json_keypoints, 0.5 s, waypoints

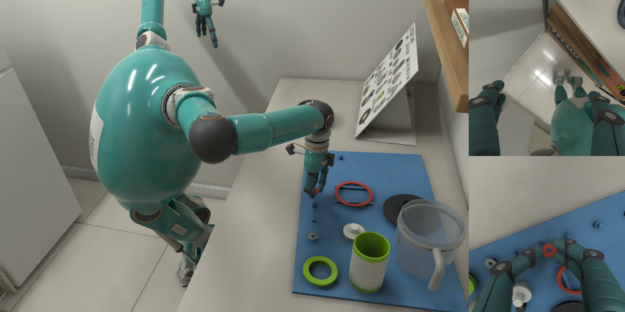R 302 -477 56, -1 0 -100, 80 59 -1, 13, tips 0 -14 145, 12 16 146, -12 17 147. L 287 236 278, 0 0 -100, 0 -100 0, 126, tips 0 75 145, 12 -74 147, -12 -74 147. Base. Camera -142 -1112 767, 27 75 -60, 91 -40 -9
{"right": {"points": [302.7, -476.9, 176.3, 288.5, -486.8, 56.5, 314.9, -467.2, 56.2], "thumb": [0.0, -13.9, 145.2], "index": [11.5, 15.6, 146.5], "middle": [-11.5, 16.5, 146.5]}, "left": {"points": [286.6, 236.3, 397.8, 286.7, 163.1, 277.9, 286.6, 309.2, 277.8], "thumb": [0.0, 75.1, 145.4], "index": [11.5, -74.0, 146.6], "middle": [-11.5, -74.0, 146.5]}, "base": [0.0, 0.0, 0.000]}

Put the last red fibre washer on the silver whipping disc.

{"right": {"points": [397.1, -327.0, 247.5, 387.8, -333.6, 127.6, 404.5, -321.7, 127.4], "thumb": [0.0, -3.4, 141.0], "index": [11.5, 7.2, 143.7], "middle": [-11.5, 8.1, 143.8]}, "left": {"points": [287.2, 236.4, 397.8, 287.2, 163.2, 277.8, 287.1, 309.3, 277.7]}, "base": [-0.1, -0.1, 0.000]}
